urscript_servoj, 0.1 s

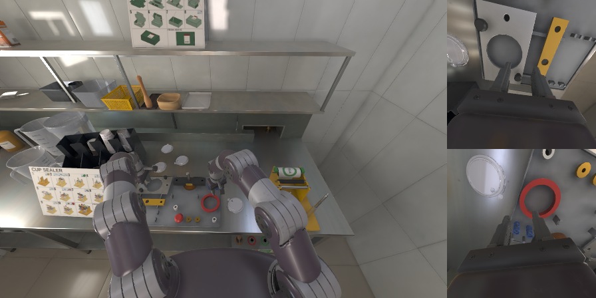R joints -29 50 25 68 0 36 0, 477 38 114, 1 0 -100, -49 87 -1, 44. L joints 31 62 21 47 1 49 58, 521 462 114, 2 0 -100, -100 2 -2, 43. Torso joints 855. Base. Camera 23 1 885, 72 0 -69, 0 -100 0
servoj([-0.4999, 0.8799, 0.4411, 1.1846, -0.0083, 0.6319, -0.0028]) # right
rq_move(135) # right
servoj([0.5381, 1.0864, 0.3627, 0.8262, 0.0107, 0.8490, 1.0057]) # left
rq_move(138) # left
set_torso([0.855])
set_base([0.000, 0.000, 0.0000])

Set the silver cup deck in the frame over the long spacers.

servoj([-0.4992, 0.8872, 0.4373, 1.1765, -0.0079, 0.6367, -0.0039]) # right
servoj([0.5372, 1.0969, 0.3569, 0.8178, 0.0103, 0.8546, 1.0069]) # left
